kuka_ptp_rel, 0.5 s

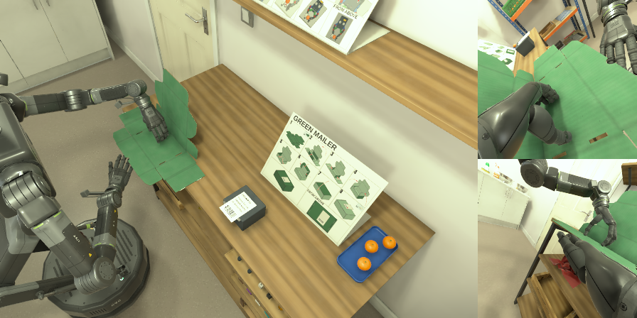R joints 10 45 -57 124 10 -19 32, 298 -9 741, 18 51 -84, 62 61 50, 29, tips 55 104 74, 27 144 96, 4 153 102, -17 141 102, -39 121 88. L joints 61 21 -50 77 80 -80 -49, 522 42 836, 1 -1 -100, -1 100 -1, 73, tips 15 -1 124, 21 -90 125, 4 -89 125, -12 -91 121, -28 -93 108. Torso joints 251. Base. Camera 204 -1021 1932, 38 51 -78, 80 -60 0

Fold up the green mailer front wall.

R: PTP_REL {A1 1.20, A2 0.84, A3 0.34, A4 3.25, A5 0.91, A6 -3.54, A7 0.29}
L: PTP_REL {A1 -0.06, A2 0.03, A3 0.04, A4 0.09, A5 0.02, A6 0.10, A7 -0.15}
L: GRIP(70.9)
L: SET_index({index_x 0.0, index_y -1.5, index_z 0.0})
